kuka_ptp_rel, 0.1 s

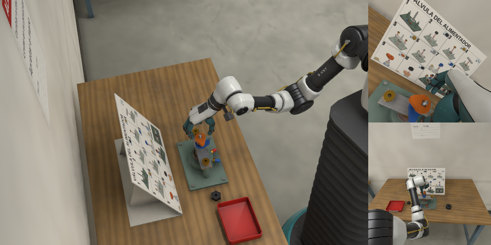R joints 19 19 104 5 -87 22, 512 -362 183, 0 0 -100, 93 -37 0, 51, tips 15 14 124, 24 80 125, 6 80 125, -10 40 66, -21 39 59. Torso joints 447. Base. Camera 1062 681 1562, -28 -61 -74, -88 48 -5

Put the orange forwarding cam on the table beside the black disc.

PTP_REL {A1 -0.38, A2 -0.04, A3 -0.40, A4 -0.14, A5 0.73, A6 0.68}
GRIP(51.1)
